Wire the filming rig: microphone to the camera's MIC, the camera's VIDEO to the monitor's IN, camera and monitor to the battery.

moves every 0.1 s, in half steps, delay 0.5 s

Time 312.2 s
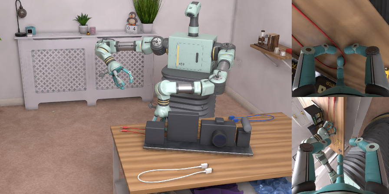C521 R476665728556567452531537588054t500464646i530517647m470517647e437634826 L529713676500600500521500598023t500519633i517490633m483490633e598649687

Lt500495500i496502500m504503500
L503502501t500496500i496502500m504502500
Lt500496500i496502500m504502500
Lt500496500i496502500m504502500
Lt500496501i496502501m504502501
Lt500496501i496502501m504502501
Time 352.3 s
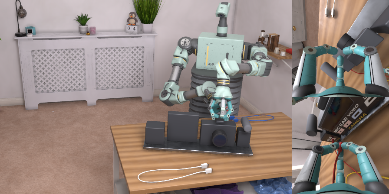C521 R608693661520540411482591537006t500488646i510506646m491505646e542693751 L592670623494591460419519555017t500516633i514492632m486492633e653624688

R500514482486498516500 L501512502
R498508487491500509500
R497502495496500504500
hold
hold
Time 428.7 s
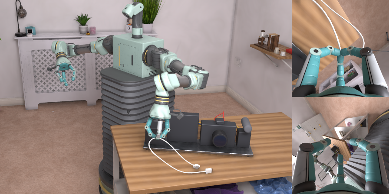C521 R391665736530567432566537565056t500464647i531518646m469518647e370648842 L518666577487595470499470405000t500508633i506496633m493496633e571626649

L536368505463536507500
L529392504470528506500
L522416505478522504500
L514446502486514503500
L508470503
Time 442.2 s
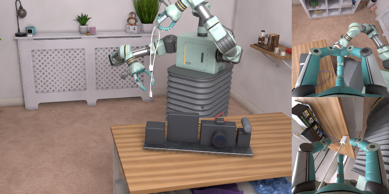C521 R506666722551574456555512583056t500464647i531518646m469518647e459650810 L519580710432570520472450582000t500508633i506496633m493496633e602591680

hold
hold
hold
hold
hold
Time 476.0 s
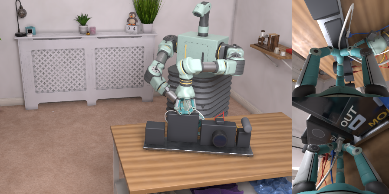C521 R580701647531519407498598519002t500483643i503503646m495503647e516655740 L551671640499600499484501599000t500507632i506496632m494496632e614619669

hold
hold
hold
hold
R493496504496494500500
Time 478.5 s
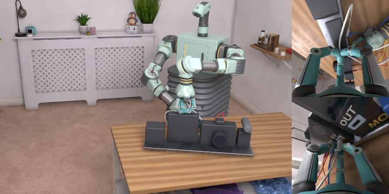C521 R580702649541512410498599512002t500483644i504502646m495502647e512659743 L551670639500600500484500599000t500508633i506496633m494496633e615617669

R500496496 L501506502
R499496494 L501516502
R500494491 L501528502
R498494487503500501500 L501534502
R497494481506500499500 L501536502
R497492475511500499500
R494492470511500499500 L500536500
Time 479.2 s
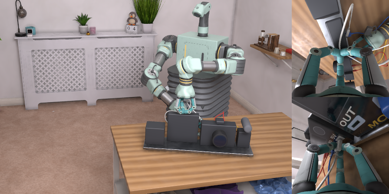C521 R580702648542512410498599512002t500483644i504502646m495502647e512659743 L551671639500600500484500599000t500508633i506496633m494496633e615618669

R494492465511500499500
hold
hold
Rt500530480
hold
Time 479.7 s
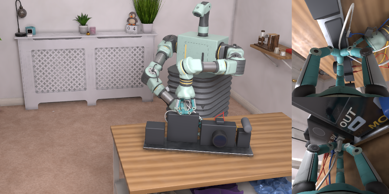C521 R580702648542515411498599516002t500483644i504503646m495503647e512657742 L551671639499600499484501599000t500507632i506496632m494496632e615619669

hold
R494496479 L500528500
R493496486 L500520500
R494496492 L500506500
R496496497 L500494500
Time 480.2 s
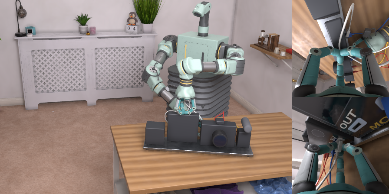C521 R580702647543518411498598519002t500484643i503503646m495503647e513655742 L551671639499600499484501599000t500507632i506496632m494496632e614619669

R496494497 L500486500
L501480502
L502480504
hold
hold
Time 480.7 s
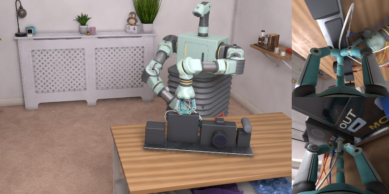C521 R580702647543518411498598519002t500483643i504503646m495503647e512655742 L551671639500600500484500599000t500507633i506496632m494496633e614618669

hold
L499496503
hold
R497496499
R497496508497496499500e496502502 L499498503
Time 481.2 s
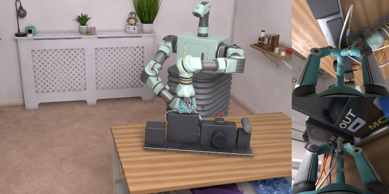C521 R580702648542518411498598519002t500483643i504503647m495503647e511654742 L551669639500600500484500599000t500508633i506496633m494496633e615616669

R497498513496494500500 L499500503
R497500517493490499500
L500500504
R500498509
R501496502
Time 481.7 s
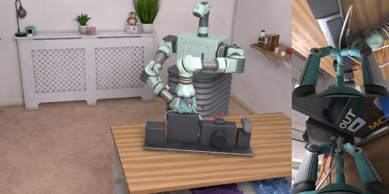C521 R580702648542518411498598519002t500483643i504503647m495503647e511654742 L551669639500600500484500599000t500508633i506496633m494496633e615616670

R504496496 L502500504
R507496496
R508496498
R510496497
R512496496 L499500503
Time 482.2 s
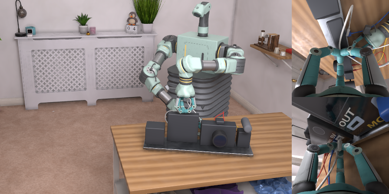C521 R579702649546515413498599516002t500483644i504503647m495503647e510656743 L551669639500600500484500599000t500508633i506496633m494496633e615616669

hold
R503496496
R498496496500498500500 L501500502
R496496496
R497496495
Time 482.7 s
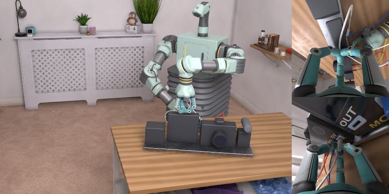C521 R580702649546515413498599516002t500483644i504503647m495503647e511656743 L551669639500600500484500599000t500508633i506496633m494496633e615616669

hold
hold
hold
hold
hold
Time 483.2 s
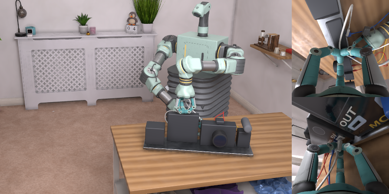C521 R580702649547515413498599515002t500483644i504503647m495503647e510656743 L551670639500600500484500599000t500508633i506496633m494496633e615617669

L500498500
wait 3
R499496494 L501506502
R501496493 L501516502
R500496491 L503528501
R502496490 L503534501
R500496487503500501500 L503538501
R497496481506500499500 L503542501e495536498
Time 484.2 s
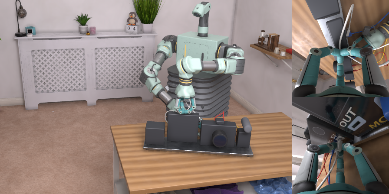C521 R580702649547515413498599515002t500483643i504503647m495503647e510656743 L551670639500600500484500599000t500508633i506496633m494496633e614617669

R496494473509500500500
R493492468513500498500 L502542499
R493492463513502498500
R493494463511502499500 Lt500484488
R491494464
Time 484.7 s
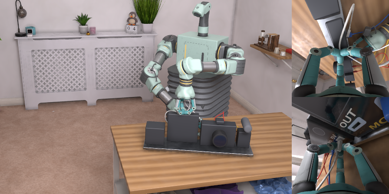C521 R580702648547515413498599516002t500483643i504503647m495503647e511656743 L551671639499600499484501599000t500507632i506496632m494496632e615618669

hold
Rt500529481
hold
hold
R493494481 L502532499
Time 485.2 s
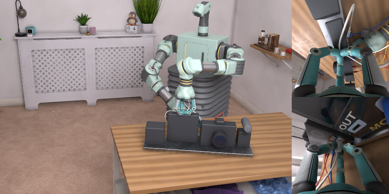C521 R580701647548521415498597523002t500484643i504503647m495504647e512653741 L551671639499600499484501599000t500507632i506496632m494496632e614620669

R495496489 L502522499
R496496496 L502510499
R496496502 L502496499
R496494504 L503486501
L503480501
L502480504t500483486
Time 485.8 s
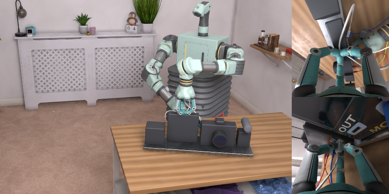C521 R579701646548522415498597524002t500484642i504504647m495504647e512653741 L551671639499600499484500599000t500507632i506496632m494496632e614619669

R496494502 L501482506
hold
L500494504
hold
hold
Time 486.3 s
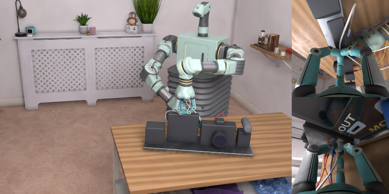C521 R579702647547522414498597524002t500484643i504503647m495504647e511651741 L551670638500600500484500599000t500508633i506496633m494496633e614617669

hold
hold
L500496504
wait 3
R496494502502500499500t500523486i466479466m535479466 L501484506
Rt500508496i486492491m514492491 L504472509
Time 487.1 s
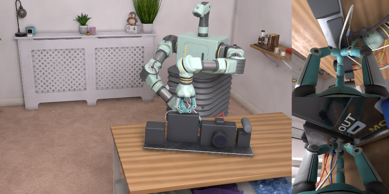C521 R579702647547522414498597524002t500484643i504503647m495504647e511651741 L551669639500600500484500599000t500508633i506496633m494496633e615616669

R497494504504500500500t500499500i501500500m499500500 L505462511
R499494503504500500500t500498500i501501500m499501500 L508458512501500502500
R500494504506500499500t500497500i502501499m498501499 L509452513502498504500
R502494508508500498500t500497500i503501499m497501499 L512444514502498508500
R501492515511500499500t500485502i516508499m482509498 L512438519503496510500
R501490524511500499500t500477503i527514498m471514497 L512434523504496512500
R497488535511502499500t500482502i521511499m476512498 L511432526504494513500
R489486546513502498500t500493501i512506500m489506500 L509434527505494515500
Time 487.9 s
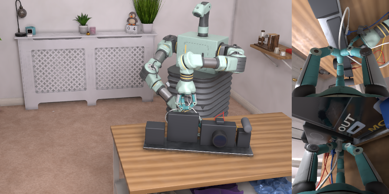C521 R579701647547524415499597526008t500481643i506506648m493506648e511650741 L552664640500600500484500599000t500508633i506496633m494496633e616613670

R480480559513502496500t500501500m499501501 L505438529506492517500
R469474569517504494500t500504500 L501442533508492521500
R457466579520506490500t500505500m502499501e444434521 L494448538509492522500
R443460584525508488500 L490452543511490526500
R427454587530510485500 L484462548512490528500e525532492
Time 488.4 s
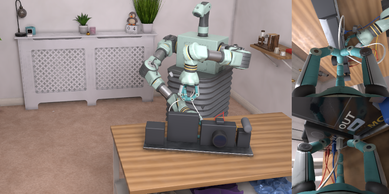C521 R579701650547529416499595532059t500459646i529517646m468518645e509644740 L554652643492600502482496598000t500508633i506496633m494496633e622608669

R411450586536512482500 L480470550512488530500
R394448584543516479500 L474480555513490531500
R381446579548518476500 L468484558513488531500
R370444575552520474500 L464488562516488532500
R365444574556520473500 L461490566517488534500
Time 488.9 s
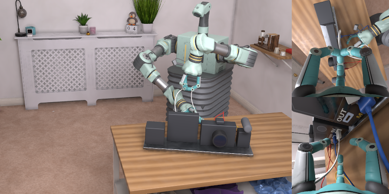C521 R572696664546537419506590544056t500464646i531518647m469518647e497630745 L553642650478597507477488597000t500508633i506496633m494496633e629608669

R361444571557520472500 L461492566517488534500
R363446566557520472500 L462494563516490532500
R372450552557520472500 L466494557514490529500
R387456538556520473500 L469496551512492525500
R409462518550518475500 L473496545511492522500
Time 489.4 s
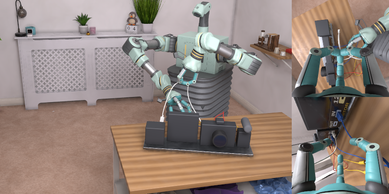C521 R550687679543553427524571566055t500465646i531518647m469518647e481609760 L547638660458590513473474593000t500508633i506496633m494496633e633618667

R432470502545516478500 L477498538510494520500
R456480488536514482500e526484476 L482498531508496516500
R476488478527510487500e522502469 L487498524506496513500
R489494483516506492500 L492496515
hold
